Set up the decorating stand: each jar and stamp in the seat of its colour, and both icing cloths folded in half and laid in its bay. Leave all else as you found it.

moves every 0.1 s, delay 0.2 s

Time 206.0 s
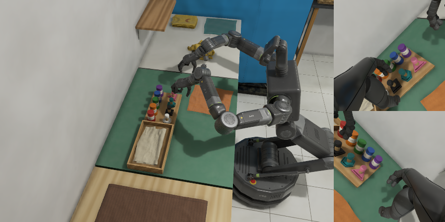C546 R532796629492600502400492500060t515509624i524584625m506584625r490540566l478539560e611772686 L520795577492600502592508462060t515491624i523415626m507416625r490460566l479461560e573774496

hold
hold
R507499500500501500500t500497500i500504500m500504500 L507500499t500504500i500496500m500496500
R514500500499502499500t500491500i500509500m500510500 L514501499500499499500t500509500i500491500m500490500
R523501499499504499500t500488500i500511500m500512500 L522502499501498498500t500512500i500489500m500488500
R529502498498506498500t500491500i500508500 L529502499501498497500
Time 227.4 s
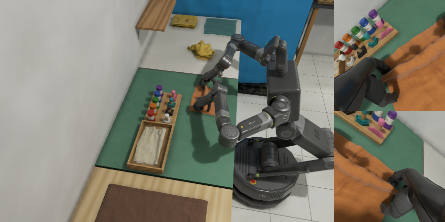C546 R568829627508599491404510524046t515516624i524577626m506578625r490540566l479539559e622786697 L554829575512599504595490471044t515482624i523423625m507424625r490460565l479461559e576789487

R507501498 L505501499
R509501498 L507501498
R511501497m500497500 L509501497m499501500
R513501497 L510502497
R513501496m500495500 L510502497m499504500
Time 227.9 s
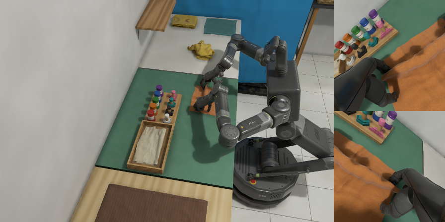C546 R570829626507599491403509524048t515516624i524577626m506581625r490540566l479539559e622786697 L555829574511599504595490471046t515482624i523423625m507421625r490460565l479461559e576789486

R513501497e502497501 L510502497
R513501497m500495500 L511502497m500505500
R513501497m500495500 L511502497m500506500
R511501497m500496500 L510502497m500506500
R509501497m500496500 L508502498m500506500
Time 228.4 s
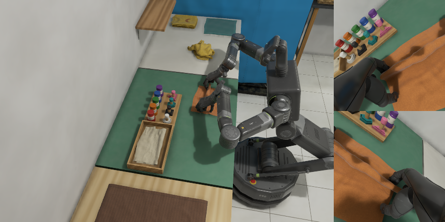C546 R575829625507599491403509524047t515516624i524578626m506578625r490540566l479539559e623785698 L559829573511599504595491471046t515482624i523423625m506421625r490460565l479461559e577789485

R508501498 L506502498m500506500
R506501498 L505502498
R504501499
Rm499496500 L504502499
Lm500505499
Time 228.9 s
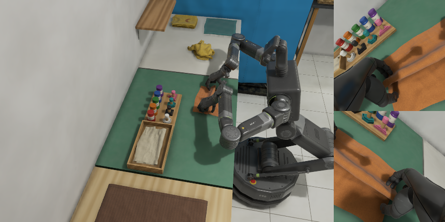C546 R578829624507599491403509524046t515516624i524578626m507578625r490540566l479539559e623785698 L561829573511599504595491471044t515482624i523423625m506423626r490460565l479461559e577789484

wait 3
Li501501500
Lm500503500
R502500500m500497500 L502500500
R501497500500500501500 L501497500500500500500m500502500
R499494501501500503500 L499494500501500502500
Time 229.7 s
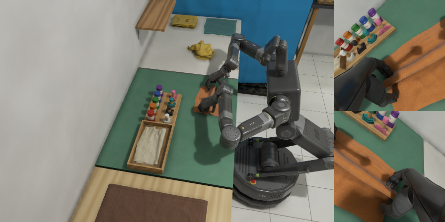C546 R578829624507599491403509524046t515516624i524578626m506577625r490540566l479539559e623785698 L561829573511599504595490471043t515482624i524424625m506425625r490460565l479461559e577789484

R496491502501500505500m500499499 L496491501502500505500
R495491502501500506500m500502500 L495491501502500506500i499500500m500498500
R495492501501500506500m500503500 L495492502502500506500m500497500
R497494501501500504500 L497494501501500504500
R499496500501500502500
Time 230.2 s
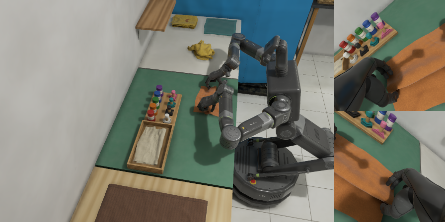C546 R576826625502600492403504524045t515516624i524578626m506575625r490540566l479539559e623784698 L560826573506600505595496470042t515482624i524424625m506426625r490460565l479461559e577788484

L501498500500500501500
L501499500
hold
hold
hold
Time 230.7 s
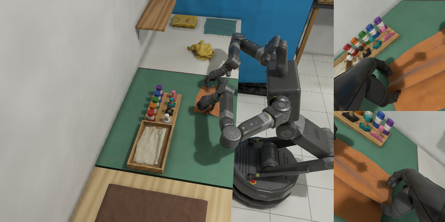C546 R575825625498600493403500524046t515516624i524578626m506578625r490540566l479539559e623784698 L559825573502600507596500470044t515482624i523424625m506424625r490460565l479461559e577788484

R500500500
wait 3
R501499499t500497500i500503500m500503500 L502499499500500499500t500503500i500497500m500497500
R502499499500500499500t500492500i500508500m500508500 L503499499t500509500i500491500m500491500
R504499499499500498500t500487500i500513500m500513500 L505499499499500498500t500514500i500486500m500486500
R505499499499500498500t500485500i500515500m500515500 L506499499499500498500t500517500i500484500m500484500
R506499499499500498500 L506499499499500498500
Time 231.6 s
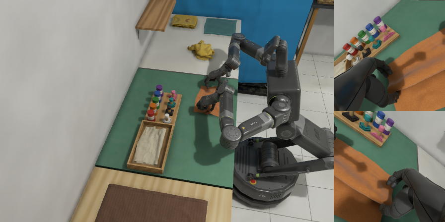C546 R575825625499600493403501524052t515513624i524581626m506581625r490540566l479539559e623784698 L559825573503600506596499470050t515486624i523421625m506420625r490460565l479461559e578788484

R506500499500500498500 L505500499
R505501498500500498500 L505501498500500498500
R504501498500500498500 L505502499499500498500
R504502499 L504502499499500498500
R503502500499500498500 L503503500499500498500
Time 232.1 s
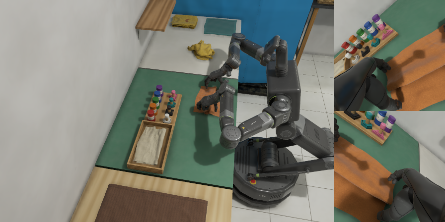C546 R577825624502600492403504524082t514498624i524596626m506595625r490540566l479539559e623784698 L561825573506600505595496470083t515502624i523405625m507405625r490460565l479461559e577788484

R503504500 L502503499
R502504499 L502504499
R502504499 L502504499
R501504499 L501504500
R501503500 L501503500
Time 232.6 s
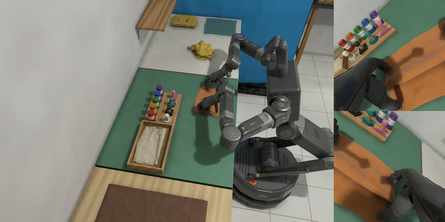C546 R579827624505599491403507524082t514498624i524596626m506596625r490540566l479539559e623785698 L563827572509599504595492471083t515503624i523405625m507405625r490460565l479461559e577788484

R501503500 L501503500
hold
R500502500
R499501501 L499502500
R498501501 L498502500m500499501
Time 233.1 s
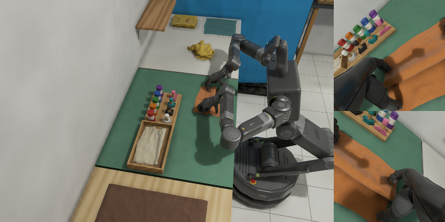C546 R579829624504600491403506524082t514498624i524596626m506595625r490540566l479539559e623786698 L563829572508600504595493471083t515503624i523405625m506405625r490460565l479461559e578789484

R495501502 L495502501
R493501502m500503500 L493502502m499497501
R490501503m500505501 L491502503m499494501
R489501503m500507501 L489502503
R488501503m500508501 L489502503m500489500e498498503
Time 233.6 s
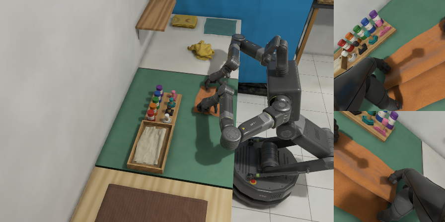C546 R577829624504600491403506524080t514498624i524596626m506591625r490540566l479539559e623786698 L561829573508600504595494470081t515503624i523405625m507409625r490460565l479461559e577790484

R488501503m500510500e499497499 L488502503m500488500
R488501504m500511500 L488502503m500487500
R488501504m500512500 L488502503m500486500
R490501503 L490502503m500487500
R491501503m500509500 L492502502
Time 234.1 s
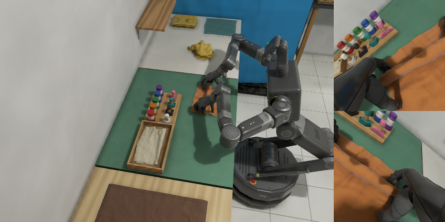C546 R572829625504600492403506524081t514498624i524596626m506592625r490540566l479539559e623785698 L557829574508600504595493470081t515503624i523405625m506409625r490460565l479461559e577789486

R493501502m500509500 L494502501m500487500
L496502501
R498501500
Lm499489500
hold
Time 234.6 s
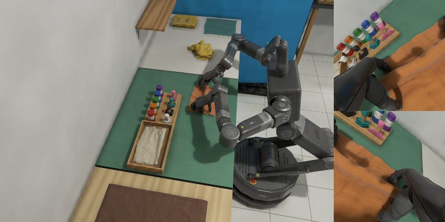C546 R568829627504600491403506524083t514498624i524596626m507596625r490540566l479539559e622786697 L553829575508600504595494470083t515503624i523405625m507404625r490460565l479461559e576789487

Rm500506500
Rm499505500
Lm500491500
hold
R500500501501500501500m500504501 L499501499500500501500
R501497501502500505500 L500498499502500504500m500492500
R502496500502500508500 L501497499503500507500
R503495499502500510500m500499500 L503496500503500509500m500501499
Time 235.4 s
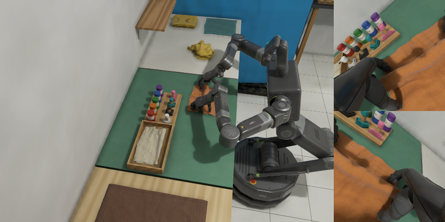C546 R568829627503600492403505524084t514498624i524596626m506598626r490540566l479539559e622786697 L552829575507600505595495470086t515503624i523405625m506399626r490460565l479461559e576789487

R504497499502500510500m500496499 L504497500503500510500t500494501i500503501m500501500
R503500499503500510500m500495499 L503500499503500510500t501488502i500506501m500504501r500499498l500500498
R502502499502500508500 L502501499502500508500t500501500i500499500m500504500r500499501l500500501
R501502499 L501502499l500500501
R501501500 L502501500m500504499
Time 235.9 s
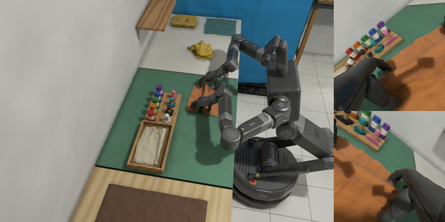C546 R568828627487599496404488524083t514498624i524596626m506597625r490540566l479539559e623787698 L552828575491599510595511471077t515495625i523409626m506398626r490460564l479461558e578791484

R503501500t501500500 L503502500m500503500
R505501499 L506502499t500505499
R508500498 L509501497t500506499
R510500497t501498500 L512501497t500508499m500501500
R512501496t501496500 L514501496t500509499
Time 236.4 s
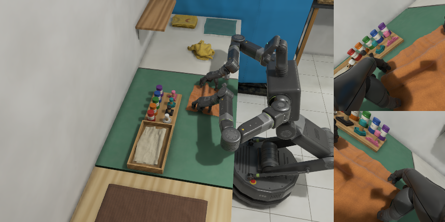C546 R569828627485599497404486524080t515500624i524596626m506596625r490540566l479539559e623788698 L553828575489599510595513471078t515497625i523405625m506403625r490459566l479461560e578791483

R513501496 L515501496t500508499
R513501496t501494500e499498500 L515501496t501507499e502499497
R514501496t500492499 L515501496t501507499e501498497
R514501496t500491499 L515501496
R514501497t500491498 L515501496
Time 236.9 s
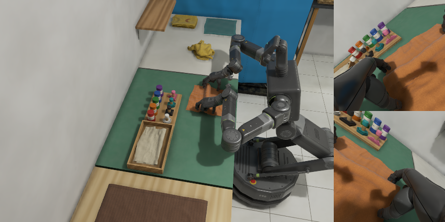C546 R573828625485599496404486524078t515503625i524596626m506596625r490540566l479539559e623788698 L559828573489599510595513471083t515502625i523404625m506404625r490459566l479461560e579792482

R513501496 L514501496500500500500
R513501497t500492498 L514501497
R511501497 L512501497t500505499
R509501497 L510501498
R507501498 L507501498
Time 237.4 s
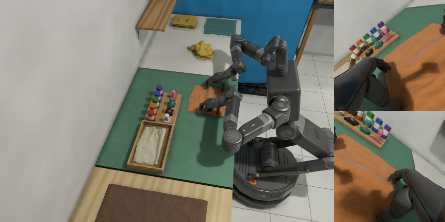C546 R579828624485599496404486524084t515497624i524596626m506596625r490540566l479539559e623787698 L565828572489599511595513471084t515503625i523404625m506404625r490459566l479461560e579791481

R505499498 L505500499
R503497499 L504498499
R501495499500500500500t500496500 L502495500500500499500t499504498
R499493500499500498500t500502501 L499493500499500498500
R498493501499500497500t500505501 L498493501499500497500t500497500
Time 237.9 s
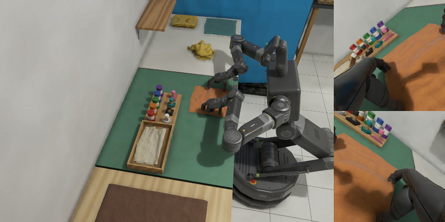C546 R581828623485599497404486524088t515493623i524596626m506596625r490540566l479539559e622788697 L567828571490599510595513471087t515506624i523404625m506404625r490459566l479461560e579791481

R499496501 Lt500496501
Rt500503500
hold
hold
R499499500500500498500t500503500i500499500m500497500 L499500500499500498500t500495500i500502500m500503500
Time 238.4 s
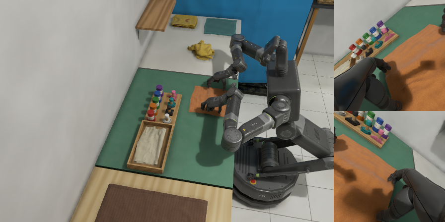C546 R581826623488599496404489524083t515498624i524596626m506596625r490540566l479539559e622786698 L566826571492599510595510471084t515503624i523404625m506404625r490459566l479461560e579790482

R496499501499500496500t500509500i500493500m500491500 L496500501499500496500t500490500i500508500m500509500
R493499502499500494500t500513500i500489500m500488500 L494499502498500494500t500486500i500512500m500512500
R493500502498500493500t500512500i500490500m500488500 L494499502498500494500t500487500i500511500m500512500
R493499502498500493500t500512500i500490500m500488500 L494499502498500494500t500488500i500511500m500512500
R493499502498500493500t500504500i500490500m500495500e500495500 L493499502498500493500t500497500i500501500m500501500
R493499502499500494500t500503500i500496500m500495500 L493499502498500493500t501487499i500506500m500506499r500500498l500500498e497495504
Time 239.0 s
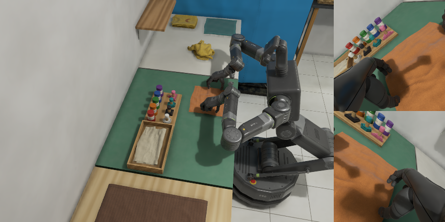C546 R579826624494600495403495524064t515508624i524587626m506586625r490540566l479539559e623786698 L565826572498600507595504471062t515491624i523414626m506414625r490459566l479461560e578789483

R494499501498500494500t500503500i500496500 L494499502498500494500t500499500m500503500r500501500l501500500
R495499501498500495500 L495499502499500495500t500494499m500505499r500500499l500500499
R496499501499500496500t500503500i500496500m500498500 L497499502499500496500t501484497i499511498m500510498r500500498l500500498
R498500501500500497500t500511499i499493499m500494499r500500497l500501498 Lt500502501i500501500m500500501r500500501l500500501
Rt500501500i500500499m501500500r500499500l500501500 Lm500498501l500500501
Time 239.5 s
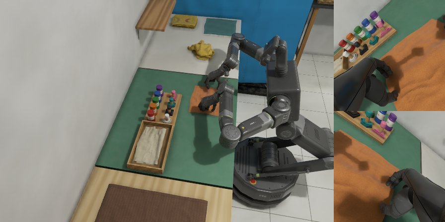C546 R575826625506599491403508524044t515517624i524576626m506576625r490540566l479539559e622784698 L562826573510599504595491471041t515480624i523424626m506424625r491460566l479461559e577788485

Ri500502500m500501500r500500501l500500501 L500499499500500500500
hold
hold
R502501499500499501500 L504501499500499500500
R504502499500498500500 L507503497500497500500
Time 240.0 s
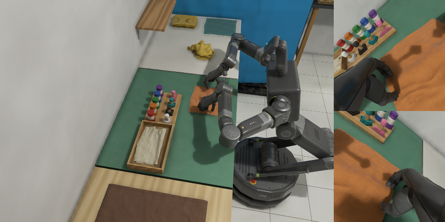C546 R575826625509599491404511524040t515520624i524575625m506575625r490540566l478539560e622784698 L561826573512599503595489471041t515481625i523425626m506425625r491460566l478461560e577787485

R504504499500497500500 L508504497500497500500
R504505499500497500500 L507504498500498500500
R502505499 L504504499
R501504500 L502504500500499500500
L501503500
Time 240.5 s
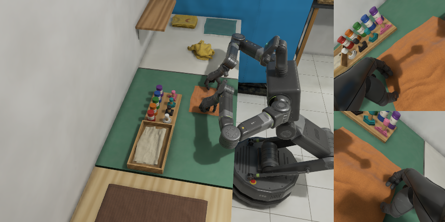C546 R576828624509599491403510521041t515519624i524575626m506575625r490540566l478539560e623785698 L563828572512599504596489474042t515482625i523425626m506425625r491460566l478461560e577788485

R501501500
R502501500m500501501 L502501499
R503500500 L503501499m500499501
R505500499m501502501 L505501499
R507501498 L507501498
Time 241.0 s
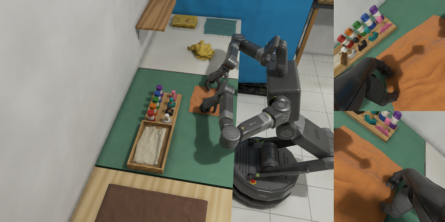C546 R576829624508599491403510520041t515519624i524575626m506574625r490540566l478539560e623786698 L563829572512599504596490475042t515482625i523425626m506425625r491460566l478461560e577789485

R509501498 L510501498
R511501497m500499501 L511502497
R512501497m500496501 L513502497m500504501
R513502497 L513502497m500506501
R514502497m499492500 L514503497m500508500
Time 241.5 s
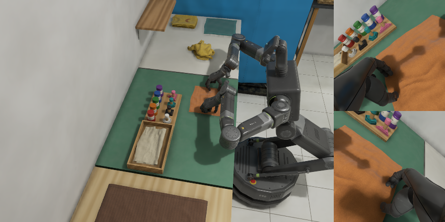C546 R578829624507599491403509520044t515519624i524575626m507580626r490540566l478539560e623786698 L566829571511599504596491475045t515482625i523425626m506420626r491460566l478461560e577789484

R514503497m499491499 L514503497m500510499
R514503496m499490499 L514503497m500512499
R513502497m500491498 L513503497m500511498
R513502497m500491498 L512503497m499509498
R511501498 L511502497
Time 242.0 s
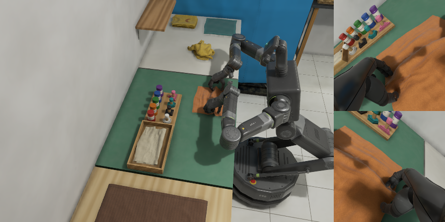C546 R583829623507599491402509520043t515519624i524575626m506578626r490540566l478539560e624786699 L570829570511599505596491475044t515482625i523425626m507422626r491460566l478461560e577789484

R508500498 L510501498
R506500498m499499500 L507501498
R504500498m499500500 L505501499m500502500
R503500499i500498500m500501501 Li501499500m500501500
Rm500502500
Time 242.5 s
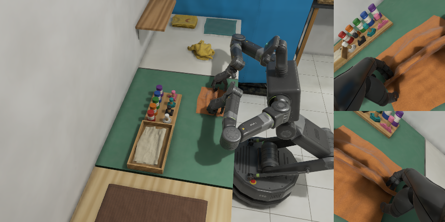C546 R587829622508599491403510520040t515519624i524576626m506571624r490540566l478539560e623786698 L574829569511599504596490475041t515482625i523425626m506428625r491460566l478461560e578789484

Rm500502500 Lm500500501
Ri500499499m500502500
Rm500502501 Lm500500501
Rm500503501 Lm500499501
Lm500499500
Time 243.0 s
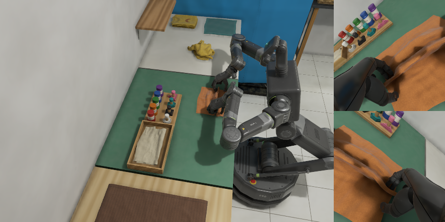C546 R587829622508599491403510520040t515519624i524576626m506573624r490540566l478539560e623786698 L575829569512599504596490475041t515482625i524425626m506427625r491460566l478461560e578789484

R501499500500500501500m500503501 L502500500500500500500m500498500
R501497500500500503500i500501501m500504502 L502498500500500502500
R499497500501500505500m501504502 L500497500501500505500m500498501
R494497501502500508500 L496497501502500508500e501498498
R493499501502500508500m500500499 L494499501502500508500
R494500501501500506500m500499499 L495500501502500506500
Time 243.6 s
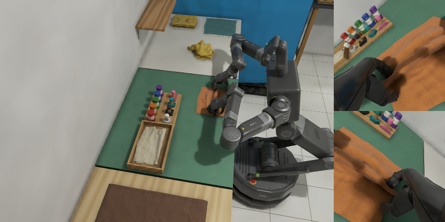C546 R587828622504600492402505520042t515519624i524575626m506577626r490540566l478539560e623786698 L574828569507600505597494475043t515482625i524424626m506425625r491460566l478461560e577789484

R497501501 L498501501
Rm500499500
L501500500
hold
hold
Rt500503500i500496500m500497500 Lt500496500i499503500m500503500
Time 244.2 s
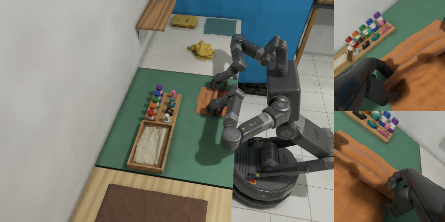C546 R584829622497600493402498520042t515519624i524575626m506575625r490540566l478539560e624787699 L572829570501600507597501475043t515482625i524424626m506425626r491460566l478461560e578789483

Rt500505500i500494500m500495500 Lt500494500i499506500m500506500
R501500500i500494500m500495500 Lt500494500
Rt500504500i500494500m500495500 Lt500494500i500505500m500506500
Rt500504500i500494500m500495500 Lt500495500i500505500m500506500
Rt499504500i500494500m500495500 Lt500495500i500505500m500506500
Rt499504500i500494500m500494500 Lt500494500i500506500m500506500
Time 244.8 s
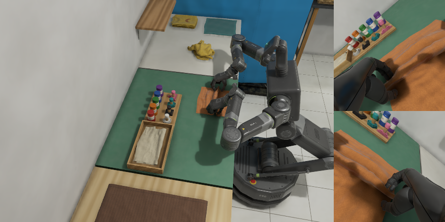C546 R584829622497600493402499520031t516523624i524569626m506570626r490540566l478539560e624787699 L572829570501600507597501475030t515476625i523430626m506431626r491460566l478461560e578790483

Rt500504500i500494500m500494500 Lt500495500i500506500m500506500
Rt500505500i500494500m500494500 Lt500494500i500506500m500506500
Rt500505500i500493500m500494500 Lt500494500i500506500m500506500
Rt500505500i500493500m500494500 Lt499494500i500506500m500506500
Rt500505500i500493500m500494500 Lt499494499i500506499m500506499
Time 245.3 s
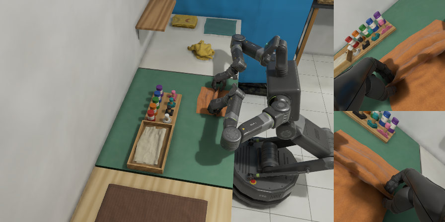C546 R584829622497600493402499520015t515529624i524559626m506561626r490540566l478539560e624787699 L572829570501600507597501475013t516468625i523439626m506440626r491460566l478461560e578790483

Rt500505500i500493499m500494500 Lt500494499i500506499m500506499
Rt500505500i500493498m500494499 Lt500494500i500506500m500506500
Rt500505499m500494499 Lm500506500
Rt500507499m500494499 Lt500497499i500507499m500506499
Rt501508498i498497499m499496498r500500499l501500499 L501500500t501488496i498507498m499507497r500500499
